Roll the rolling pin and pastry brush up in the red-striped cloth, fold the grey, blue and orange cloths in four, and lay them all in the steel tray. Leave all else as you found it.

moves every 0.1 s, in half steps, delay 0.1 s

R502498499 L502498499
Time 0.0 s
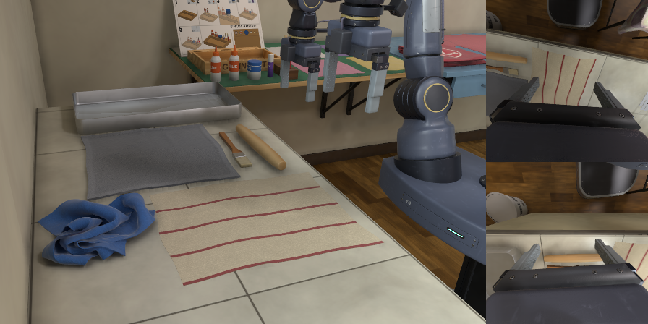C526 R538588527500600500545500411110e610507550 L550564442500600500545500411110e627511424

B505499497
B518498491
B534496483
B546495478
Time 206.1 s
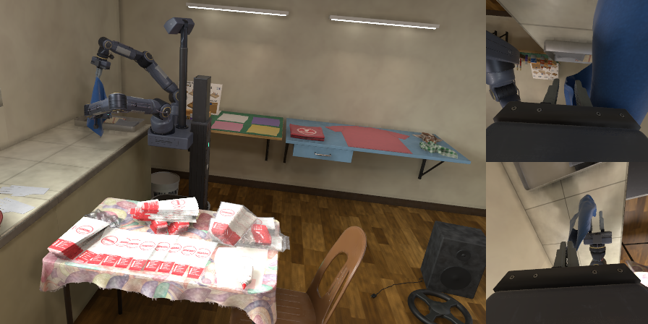C521 R273609852474597496593524472001e337578911 L289668850514537592401500515030e339619751

hold
hold
hold
hold
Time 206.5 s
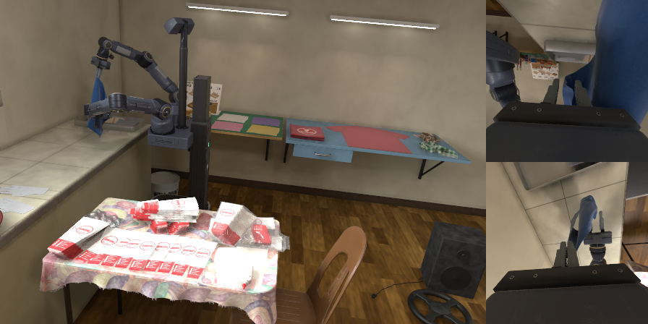C521 R273609852474597496593524472001e337578911 L289668850514537592401500515030e339619751

hold
hold
hold
hold
hold
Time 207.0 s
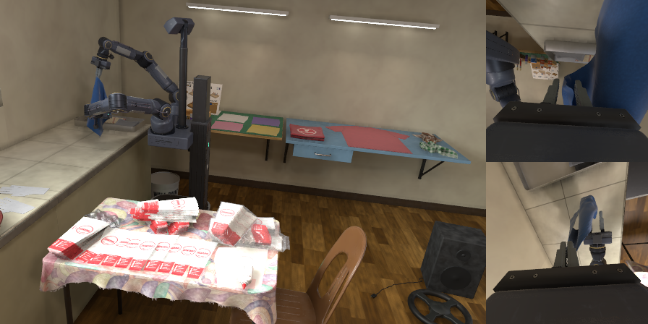C521 R273609852474597496593524472001e337578911 L289668850514537592401500515030e339619751

hold
hold
hold
hold
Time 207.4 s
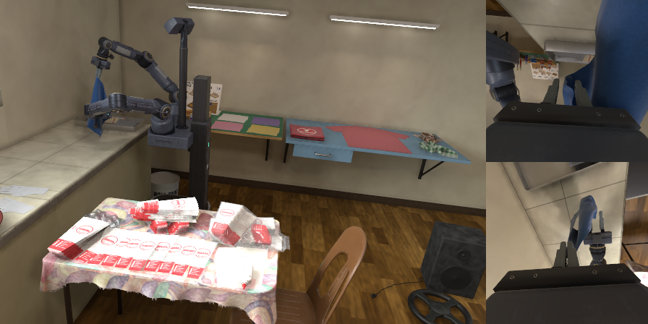C521 R273609852474597496593524472001e337578911 L289668850514537592401500515030e339619751

hold
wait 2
L502498501499500502470
hold
L503498502500500500500
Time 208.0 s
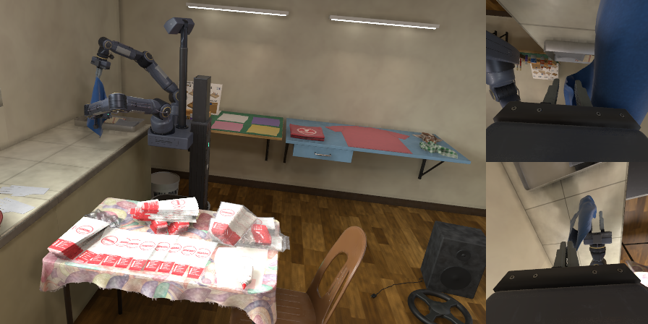C521 R273609852474597496593524472001e337578911 L289668850514537592401500515030e339619751

hold
hold
hold
hold
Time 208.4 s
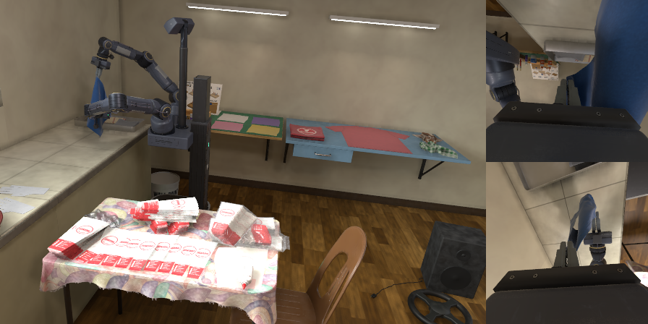C521 R273609852474597496593524472001e337578911 L290668850514537592401500515002e339619751

hold
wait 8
R503498502494514498500 L501494486497500500500
R506498502491528496500 L499490472494500501500
R508498503491534496500 L497490465492500501500
